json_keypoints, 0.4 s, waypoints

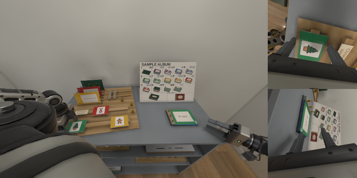R 567 -104 67, 11 98 -19, -17 20 96, 50. L 109 500 35, -1 0 -100, 70 72 -1, 92. Base. Camera 109 53 505, 63 49 -60, 62 -79 0
{"right": {"points": [553.8, -220.6, 89.9, 573.2, -110.7, 33.8, 561.4, -96.4, 101.2]}, "left": {"points": [110.3, 500.5, 154.6, 148.4, 540.0, 34.1, 70.5, 460.1, 35.0]}, "base": [0.0, 0.0, 0.000]}

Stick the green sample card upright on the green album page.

{"right": {"points": [553.7, -220.6, 89.9, 573.1, -110.6, 33.8, 561.3, -96.3, 101.2]}, "left": {"points": [110.1, 500.4, 154.5, 140.4, 531.9, 34.2, 78.0, 467.9, 34.9]}}
